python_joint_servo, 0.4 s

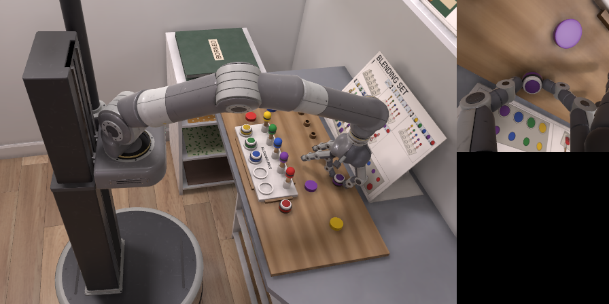R joints 33 50 40 76 -53 79 -142, 703 -99 44, -2 3 -100, -63 78 4, 32, tips 0 -30 176, 30 121 160, 0 26 178, -30 121 160. Torso joints 694. Base. Camera 179 -943 1098, 13 67 -73, 99 -12 7
arm.servo_j([0.580, 0.881, 0.705, 1.320, -0.931, 1.377, -2.479])
arm.gripper.move(0.032)
arm.move_thumb(0.000, -0.030, 0.176)
arm.move_index(0.030, 0.121, 0.160)
arm.move_middle(0.000, 0.026, 0.178)
arm.move_ring(-0.030, 0.121, 0.160)
torso.move(0.694)
base.move(0.000, 0.000, 0.000)

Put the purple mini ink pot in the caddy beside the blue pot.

arm.servo_j([0.581, 0.858, 0.708, 1.310, -0.926, 1.410, -2.501])
arm.gripper.move(0.016)
arm.move_thumb(0.000, -0.013, 0.170)
arm.move_index(0.030, 0.108, 0.169)
arm.move_middle(0.000, 0.001, 0.168)
arm.move_ring(-0.030, 0.108, 0.170)
